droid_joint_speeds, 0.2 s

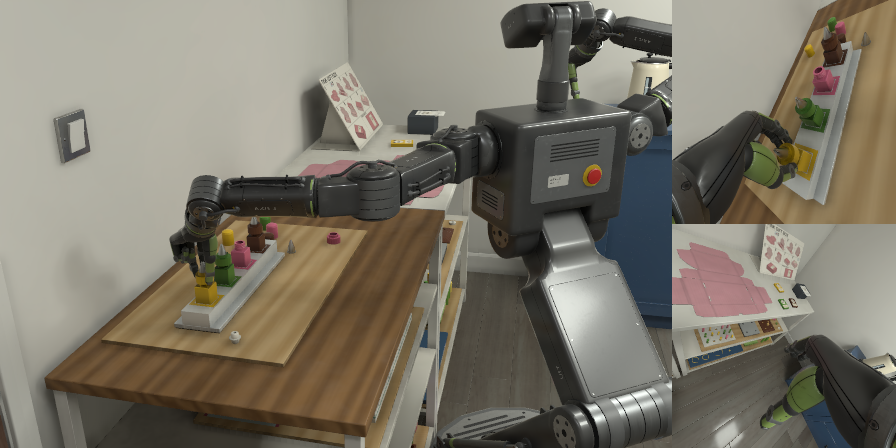R joints -1 114 33 121 -77 74 -136, 382 -306 314, 0 0 -100, 100 0 0, 96, tips 15 -12 123, 21 106 124, 4 106 125, -13 107 122, -28 104 102. L joints 87 129 -90 65 124 -67 -59, 73 757 110, 1 0 -100, -98 -20 -1, 27, tips 15 -25 124, 25 -67 126, 6 -68 126, -10 -40 60, -21 -40 54. Torso joints 342. Base. Camera -1220 925 707, 88 -31 -36, -34 -94 -3

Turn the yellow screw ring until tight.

[0.01, -0.01, 0.00, 0.00, 0.00, 0.01, 0.00, 0.00, 0.000, 0.000, 0.000, 0.000, 0.000, 0.000, 0.000, 0.000, 0.000, 0.000, 0.000, 0.000, 0.000, 0.000, 0.000, 0.19, -0.70, 0.07, -1.29, 0.13, -1.34, -1.76, 0.87, 0.000, 0.000, 0.000, 0.000, 0.000, 0.000, 0.000, 0.000, 0.000, 0.000, 0.000, -0.005, -0.003, 0.001, -0.008, 0.000, 0.000, 0.000, 0.00]
